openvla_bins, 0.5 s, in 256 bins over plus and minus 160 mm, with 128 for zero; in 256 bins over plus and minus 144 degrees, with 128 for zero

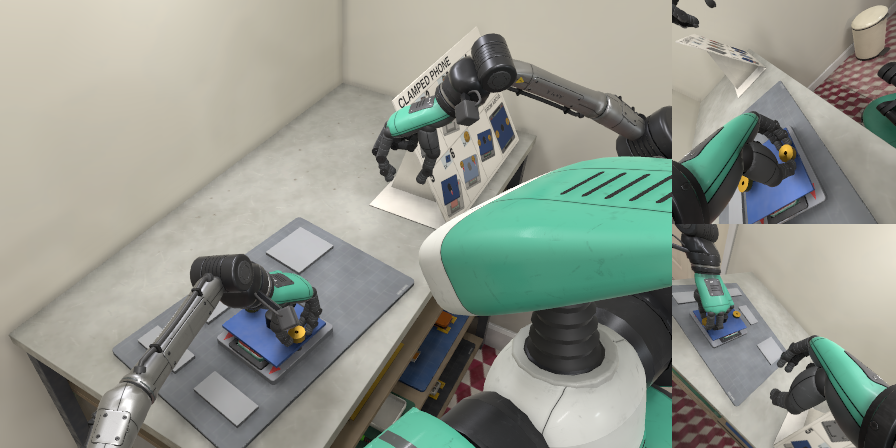R 111 -80 946, 0 77 64, -96 -19 23, 34, tips 15 22 124, 24 71 125, 6 72 125, -10 41 66, -21 39 60. L -64 172 941, 1 77 63, -67 47 -57, 21, tips 16 -30 124, 24 -66 125, 6 -66 125, -10 -40 60, -21 -39 54. Base. Camera 795, -1 -77 -64

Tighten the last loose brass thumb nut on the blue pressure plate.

128 128 128 128 128 128 90 128 128 128 128 128 128 128 128 128 128 128 128 128 128 128 127 128 128 128 168 161 16 128 128 128 128 129 128 128 129 128 128 127 127 127 127 126 128 128 128
